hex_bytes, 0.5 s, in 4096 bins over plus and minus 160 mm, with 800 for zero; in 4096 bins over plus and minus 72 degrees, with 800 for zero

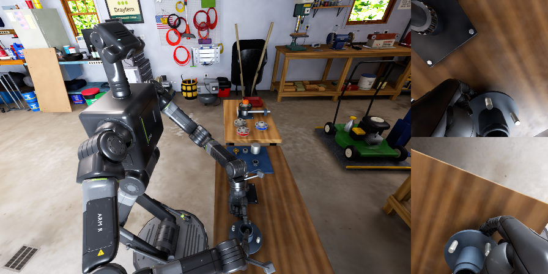R 120 730 338, 37 42 83, -9 90 -42, 72, tips 15 3 125, 24 91 125, 6 89 125, -10 40 66, -22 39 60. L 127 729 421, 3 41 -91, -3 -91 -41, 50, tips 15 -3 125, 15 -91 125, 7 -44 74, -10 -41 66, -22 -40 59. Base. Camera 776, -3 57 82, 100 4 0

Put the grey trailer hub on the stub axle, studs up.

7F880380480080080055B7FF84780080180B7FF80379E8008008008008008008008037F780580080080085E7FC7C980080C7F07FE800800800800800800800800800800800800
